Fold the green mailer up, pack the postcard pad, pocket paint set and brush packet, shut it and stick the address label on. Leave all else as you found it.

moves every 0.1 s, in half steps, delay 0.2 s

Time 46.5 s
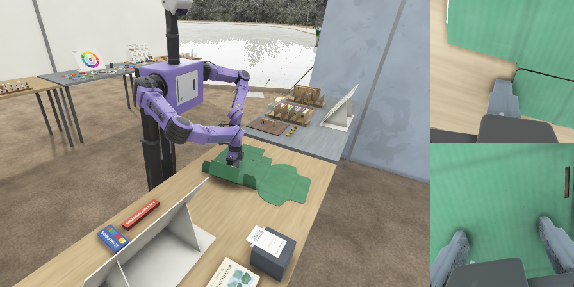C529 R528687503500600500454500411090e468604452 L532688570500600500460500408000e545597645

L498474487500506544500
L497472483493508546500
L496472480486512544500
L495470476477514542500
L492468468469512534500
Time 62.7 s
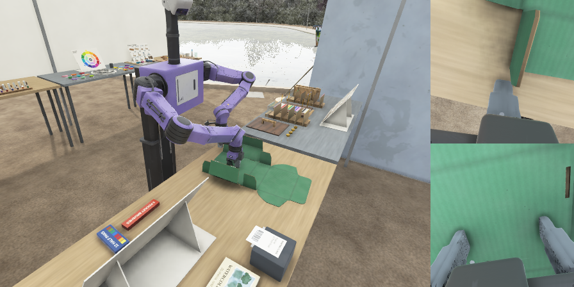C529 R528687503500600500453500412090e468604452 L510683558500600500453500412000e551597624

hold
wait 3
L504502498
L506502497
hold
L506502497
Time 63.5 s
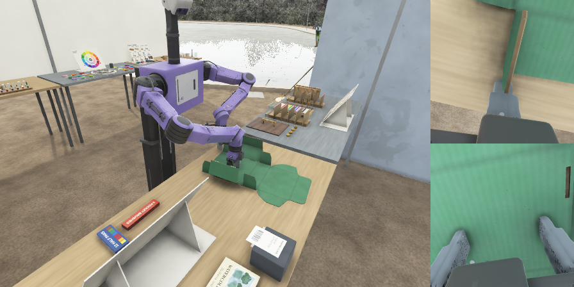C529 R528687503500600500453500412090e468604452 L510684557500600499453500412000e551597623

hold
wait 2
L510488495
L515474492
L521462489
L522460488
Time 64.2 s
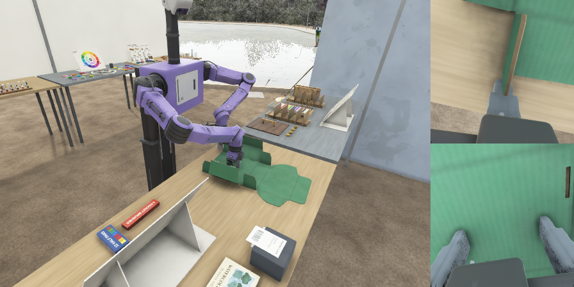C529 R528687503500600500453500412090e468604452 L511683557500600499453500412000e552596623

L528458485
L536456482e503474506
L546458477e503476508
L553460473e503476506
L561468470e503478503
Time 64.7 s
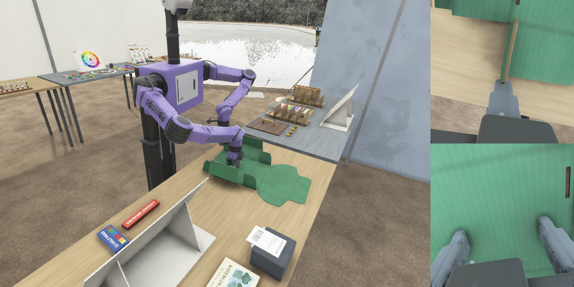C529 R528687503501600500453500412090e468604452 L515675555499600500453499412000e552590624

L568474465e503482497
L569486464e503488491
L569496464e502494489
L567508466e501504487
L563516468
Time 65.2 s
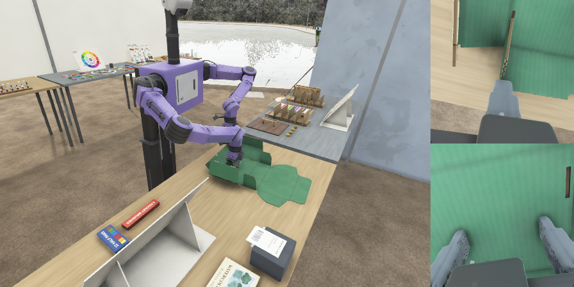C529 R528687503501600500453500412090e468604452 L525668549500600500453499412000e553587624

L556524473
L546526477
L532522483
hold
hold
